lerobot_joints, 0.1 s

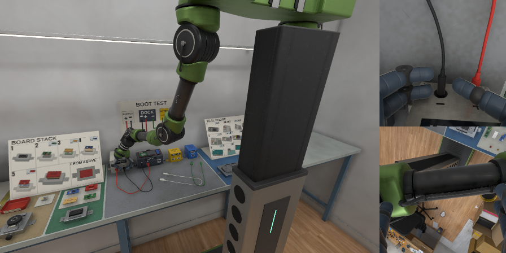R joints 62 55 129 -1 110 1, 170 -382 1563, -20 37 -91, 40 -82 -42, 126, tips 0 -75 146, 12 74 147, -12 74 147. L joints 27 15 62 -40 -62 -103, 491 502 884, 0 0 -100, 1 100 0, 21, tips 0 19 130, 12 -18 131, -12 -19 130. Torso joints 832. Base. Camera -509 480 1525, 87 -36 -35, -37 -93 2
{"right_j1.pos": 62.2, "right_j2.pos": 55.5, "right_j3.pos": 129.3, "right_j4.pos": -1.1, "right_j5.pos": 110.5, "right_j6.pos": 1.1, "right_grip.pos": 100, "right_thumb_x.pos": 0.0, "right_thumb_y.pos": -74.9, "right_thumb_z.pos": 145.6, "right_index_x.pos": 11.5, "right_index_y.pos": 73.7, "right_index_z.pos": 146.7, "right_middle_x.pos": -11.5, "right_middle_y.pos": 73.7, "right_middle_z.pos": 146.7, "left_j1.pos": 27.3, "left_j2.pos": 15.3, "left_j3.pos": 61.7, "left_j4.pos": -39.8, "left_j5.pos": -62.4, "left_j6.pos": -103.3, "left_grip.pos": 17, "left_thumb_x.pos": 0.0, "left_thumb_y.pos": 19.5, "left_thumb_z.pos": 129.5, "left_index_x.pos": 11.5, "left_index_y.pos": -18.4, "left_index_z.pos": 130.6, "left_middle_x.pos": -11.5, "left_middle_y.pos": -18.6, "left_middle_z.pos": 130.5, "t1.pos": 831.7, "forward.pos": 0.0, "left.pos": 0.0, "turn_left.pos": 0.0}

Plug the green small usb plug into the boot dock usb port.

{"right_j1.pos": 62.2, "right_j2.pos": 55.5, "right_j3.pos": 129.3, "right_j4.pos": -1.1, "right_j5.pos": 110.5, "right_j6.pos": 1.1, "right_grip.pos": 100, "right_thumb_x.pos": 0.0, "right_thumb_y.pos": -74.8, "right_thumb_z.pos": 145.6, "right_index_x.pos": 11.5, "right_index_y.pos": 73.6, "right_index_z.pos": 146.8, "right_middle_x.pos": -11.5, "right_middle_y.pos": 73.6, "right_middle_z.pos": 146.8, "left_j1.pos": 27.7, "left_j2.pos": 13.0, "left_j3.pos": 68.9, "left_j4.pos": -38.2, "left_j5.pos": -66.0, "left_j6.pos": -107.1, "left_grip.pos": 16, "left_thumb_x.pos": 0.0, "left_thumb_y.pos": 19.4, "left_thumb_z.pos": 129.6, "left_index_x.pos": 11.5, "left_index_y.pos": -18.5, "left_index_z.pos": 130.5, "left_middle_x.pos": -11.5, "left_middle_y.pos": -19.0, "left_middle_z.pos": 130.9, "t1.pos": 831.7, "forward.pos": 0.0, "left.pos": 0.0, "turn_left.pos": 0.0}
